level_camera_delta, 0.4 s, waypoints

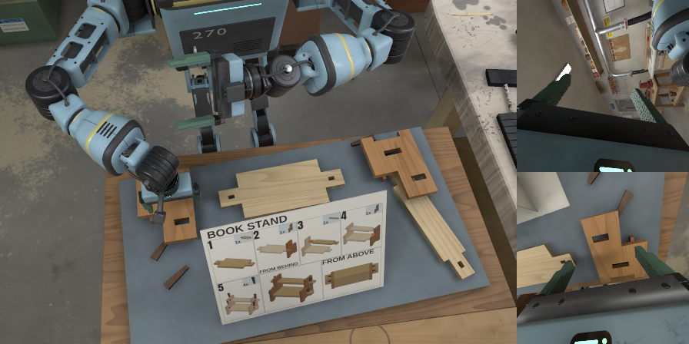R -214 1070 482, 0 100 5, -98 1 -18, 110. L -148 691 530, -90 -21 -38, 1 86 -51, 110. Base. Camera 1227, 0 88 47, 100 0 0

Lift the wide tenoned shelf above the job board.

R500500500 L557599452583470507500
